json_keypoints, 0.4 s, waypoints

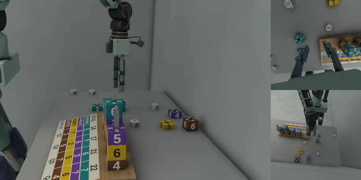R 496 -56 946, 0 0 -100, 6 -100 0, 58. Base. Camera 308 -993 1197, 25 93 -27, 97 -25 4
{"arm": {"points": [496.0, -55.4, 1066.4, 493.1, -16.8, 946.3, 498.1, -94.4, 946.4]}, "base": [0.0, 0.0, 0.000]}

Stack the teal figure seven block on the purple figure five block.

{"arm": {"points": [517.8, 35.9, 1011.7, 513.6, 75.1, 891.9, 522.1, -2.1, 891.6]}, "base": [0.0, -0.1, 0.000]}
